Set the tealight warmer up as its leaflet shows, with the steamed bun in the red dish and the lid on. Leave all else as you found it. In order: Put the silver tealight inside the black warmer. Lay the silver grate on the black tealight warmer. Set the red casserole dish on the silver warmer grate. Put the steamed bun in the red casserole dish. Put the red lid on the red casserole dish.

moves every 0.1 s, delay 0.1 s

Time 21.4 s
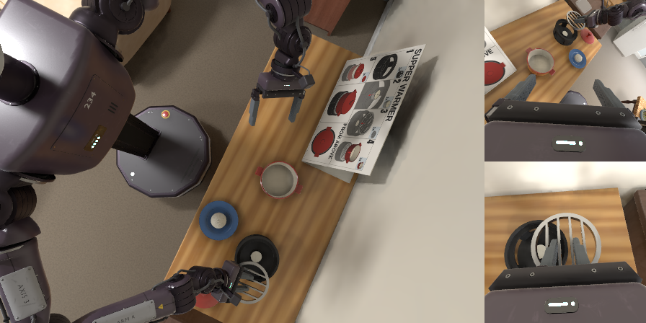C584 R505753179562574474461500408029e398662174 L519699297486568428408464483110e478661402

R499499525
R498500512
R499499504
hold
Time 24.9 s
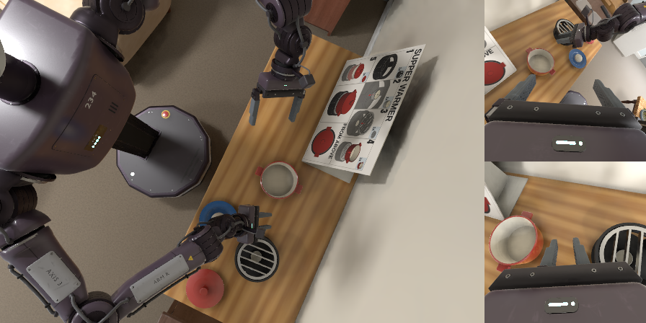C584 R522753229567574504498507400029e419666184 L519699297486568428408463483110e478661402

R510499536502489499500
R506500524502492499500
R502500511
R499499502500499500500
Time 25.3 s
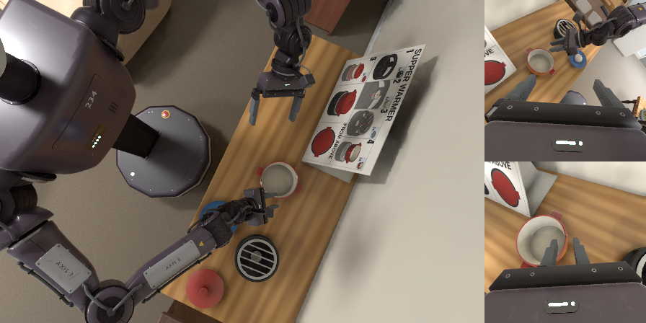C584 R527753243566574516513509401029e427668190 L519699297486568428408463483110e478661402

hold
hold
hold
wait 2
R498499499
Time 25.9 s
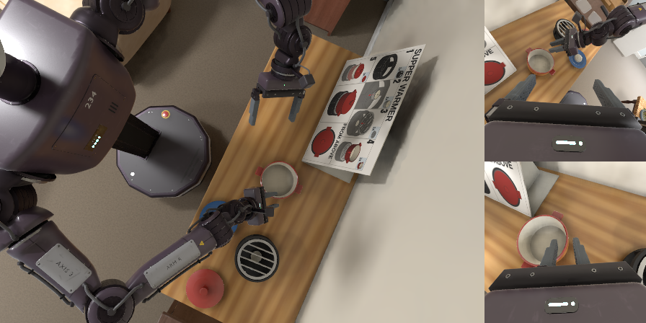C584 R527753243565574516514509401029e427667190 L519699297486568428408464483110e478661402

hold
hold
hold
R508502502
R517505503
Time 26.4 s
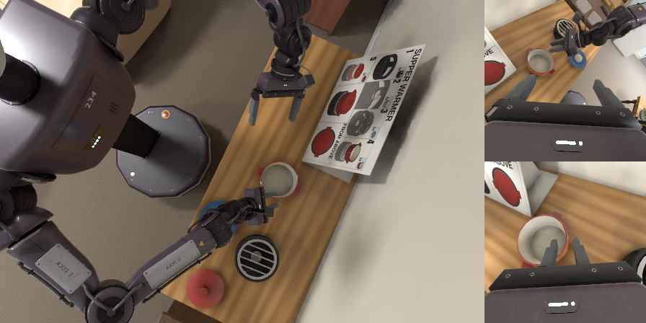C584 R527753243565574516514509401029e427667190 L519699297486568428408464483110e478661402

R518511503
R513517502
R506520501
R500519499
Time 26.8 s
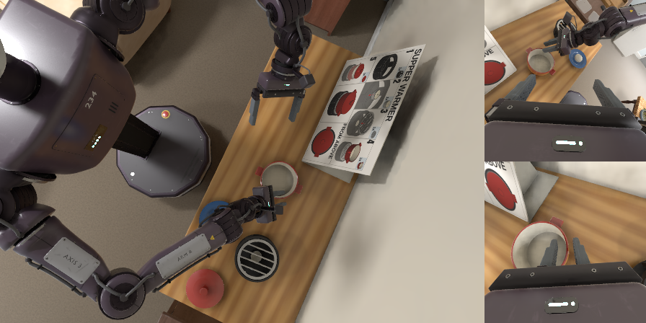C584 R535758245565574516514509401029e432671197 L519700297486568428408463483110e478661402

R498513499
R498507500
hold
R499500500
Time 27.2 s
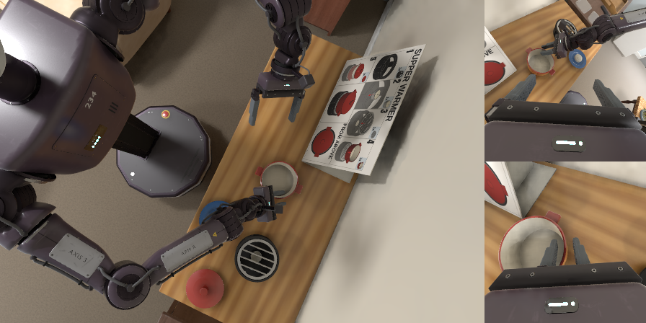C584 R535765244565574516513509401029e433675199 L519699297486568428408464483110e478661402

hold
hold
R498499500500500500472
hold
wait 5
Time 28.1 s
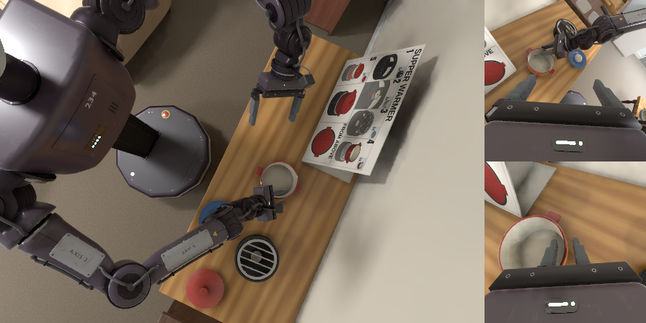C584 R535765245565574516513509401029e433675199 L519699297486568428408464483110e478661402

hold
hold
hold
hold
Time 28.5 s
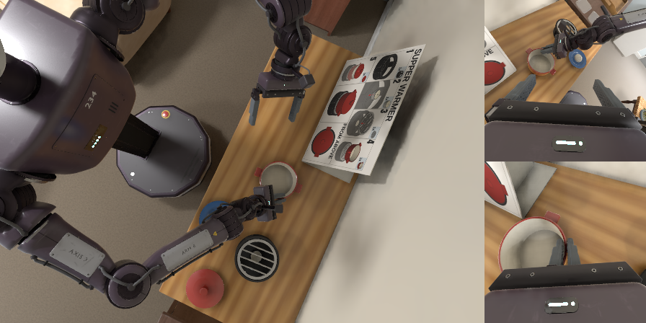C584 R535765245565574515513509401007e433675199 L519699297486568428408464483110e478661402

hold
R498489497
R496478493500501500500
R491469480501506499500e490482481
R483468465501512499500
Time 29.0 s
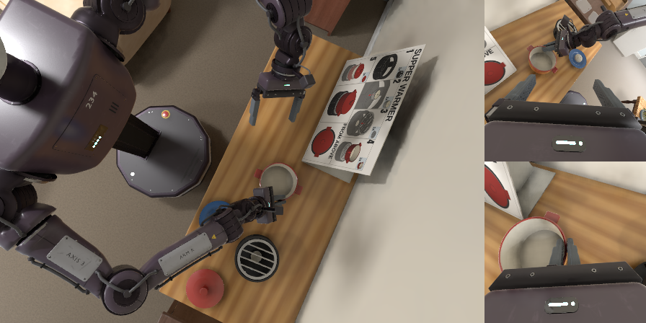C584 R534759242566574514512508401007e432672197 L519700297486568428408463483110e478661402

R480471456501515500500
R479475452501515500500
R478480450501515500500
R478483450501516499500
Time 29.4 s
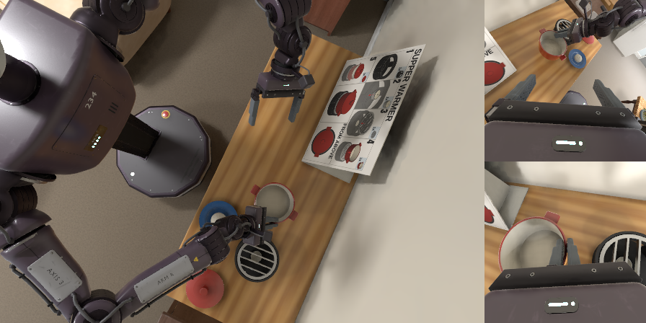C584 R525748222567574499490508401007e422665185 L519699297486568428408464483110e478661402

R478487450501516499500
R478490452501514500500e477492487
R482494462500511500500
R488497475500508500500
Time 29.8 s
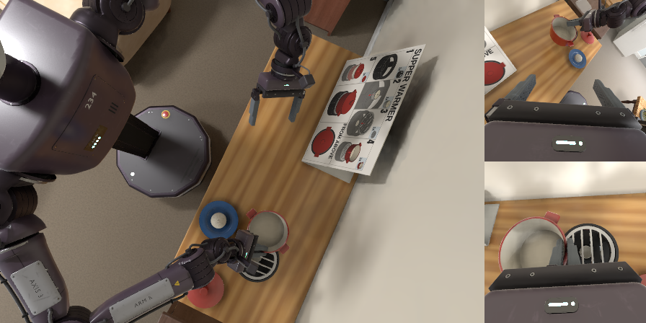C584 R516743201565574485468509406007e409662178 L519699297486568428408463483110e478661402

R493499488
hold
R499498501501500499500
hold
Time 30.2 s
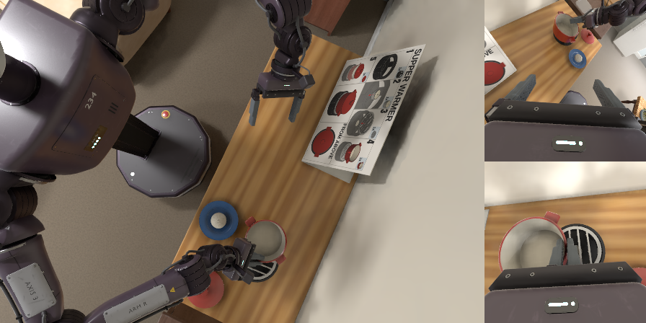C584 R514743196564574481463508407007e406661176 L519699297486568428408463483110e478661402

R498499500
R498499498
R496499492
R494499485501500499500
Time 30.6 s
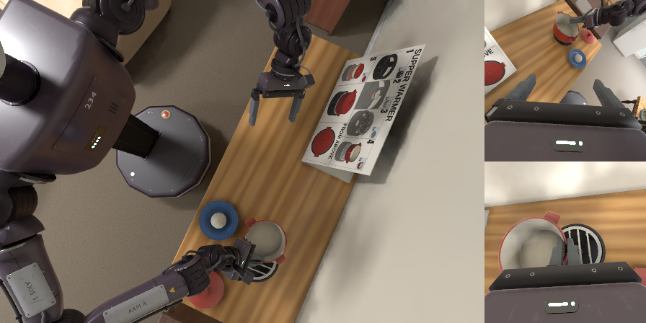C584 R514743196564574482464509407007e406661176 L519699297486568428408464483110e478661402

R490500474
R487502466
R488503467
R491504474
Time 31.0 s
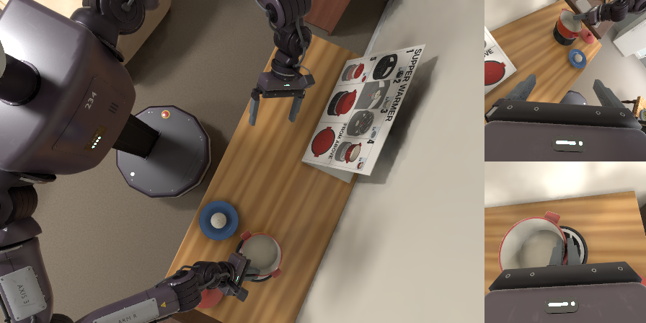C584 R510745184565574482464509407007e400660174 L519699297486568428408464483110e478661402

R494507485
R497510494
R498509499
R498507501
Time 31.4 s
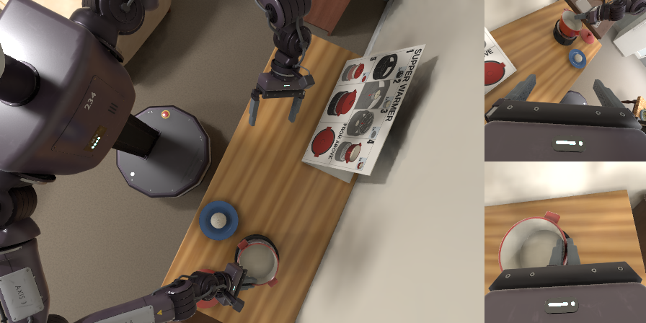C584 R508749178565574482463509407007e397661173 L519699296486568428408464483110e478661402

hold
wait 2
R499500500500500500517
hold
hold
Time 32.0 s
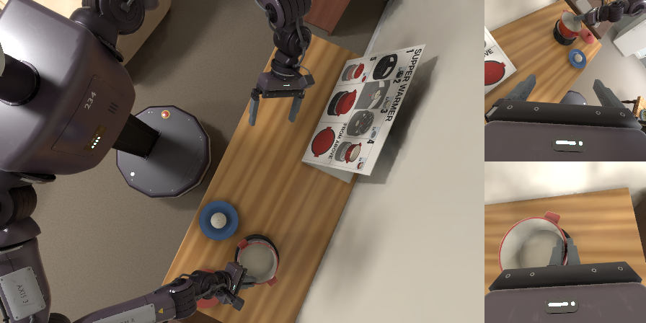C584 R508750178565574482463509407007e397662173 L518699297486568428408464483110e478661402

hold
hold
R499500500
hold
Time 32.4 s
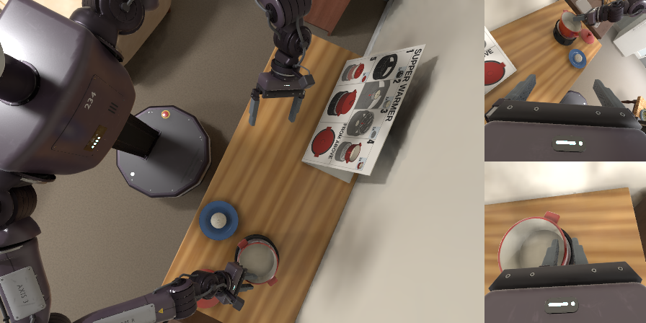C584 R508751178565574482463509407024e397662174 L519699296486568428408464483110e478661402

hold
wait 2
R496489501
R492479504500500500540e495488497
R484474515499499501540
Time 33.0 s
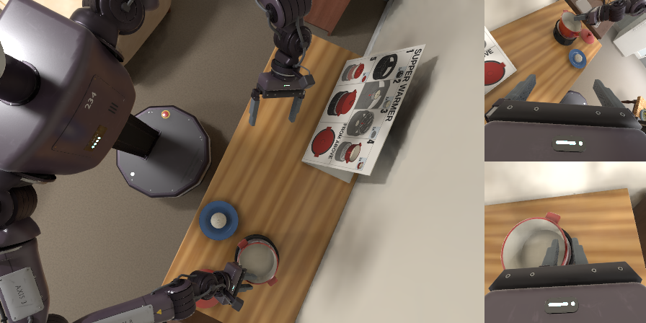C584 R508747178565574482463509407024e396662173 L519699296486568428408463483110e478661402

R474477528499498502540
R469486537499497502540
R467498542499496503527
R466507544499495503500
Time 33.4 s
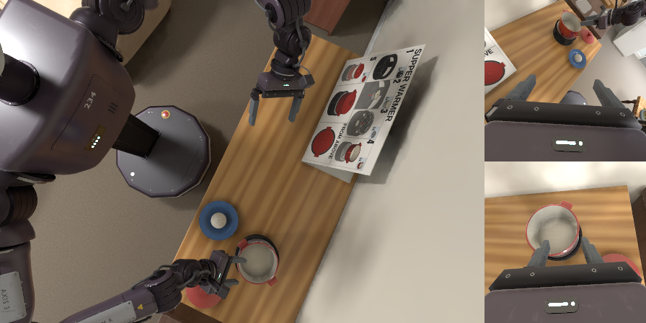C584 R496740191563575483467507406067e389657171 L518699297486568428408464483110e478661402

R467512543499496503500
R468517542499496504500e503506500
R469522541499495504500e507509502
R471526538499495503500e509511503
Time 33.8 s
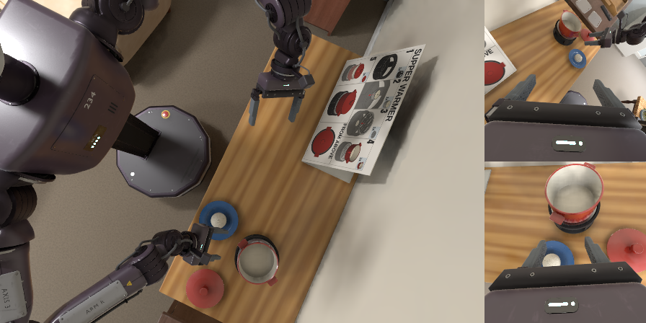C584 R482746210560578486473503404072e387659171 L519699297486568428408464483110e478662402

R473527534499496503500
R479522525499497502500
R486516517499498501500
R493508509
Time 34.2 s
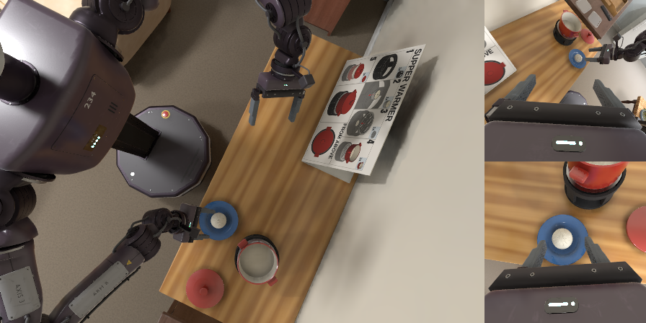C584 R472757223558580487478501402072e390664172 L519699297486568428408464483110e478662402

hold
hold
hold
R506500498
R513502498
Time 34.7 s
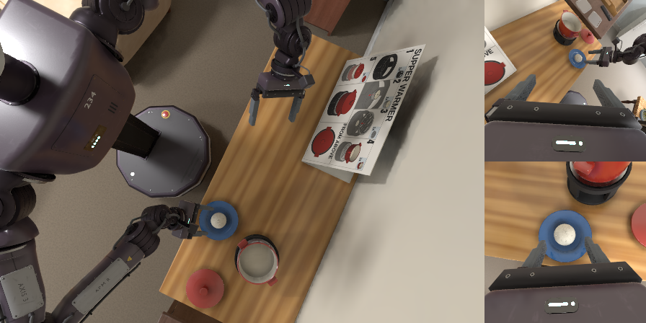C584 R471758225558581487478500402072e391665173 L519699297486568428408464483110e478662402

R516507498
R516511498500499501500
R510514498
R503517499500500500500
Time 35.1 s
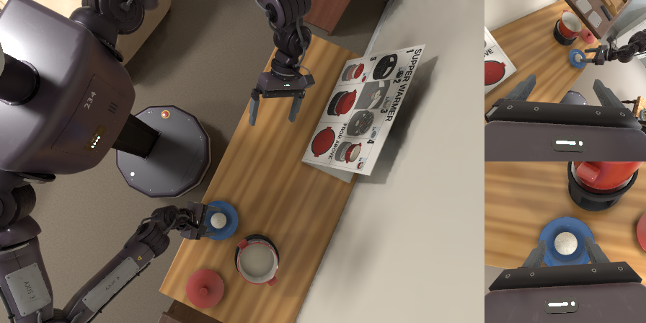C584 R478761224557581488479500402072e397667174 L519699297486568428408464483110e478662402

R499517500
R498516500
R499512500
R499507500
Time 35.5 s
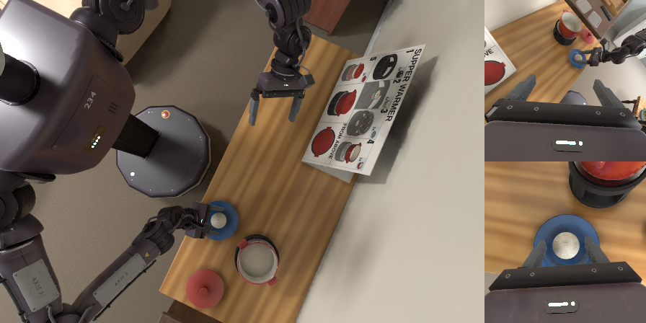C584 R479769224557581488479500402072e399671176 L518699297486568428408464483110e478661402

hold
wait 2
R499499500500500500480
hold
hold
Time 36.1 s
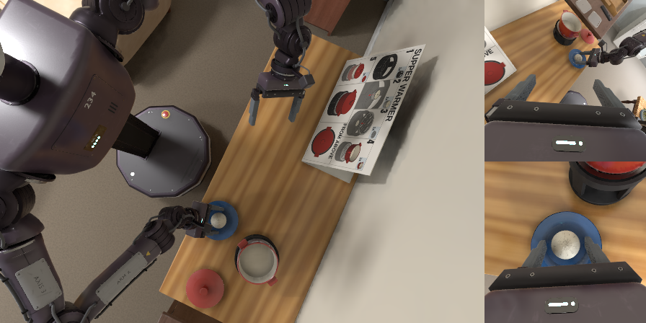C584 R479771224557581488479500402072e400672177 L519699297486568428408464483110e478662402

hold
hold
hold
hold
R499500500500500499497
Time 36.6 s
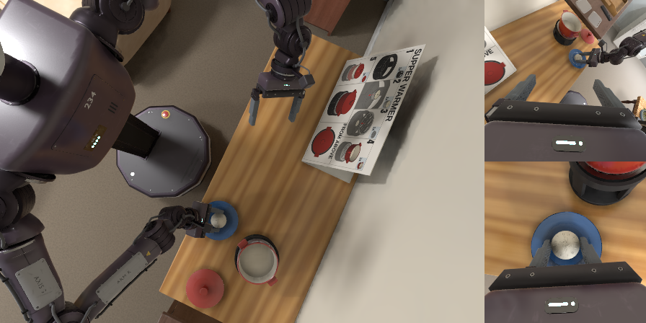C584 R479771224557581488479500402054e400672177 L519699297486568428408464483110e478662402

hold
R498500499500500500500
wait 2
R499500500
R499498500
R499491500
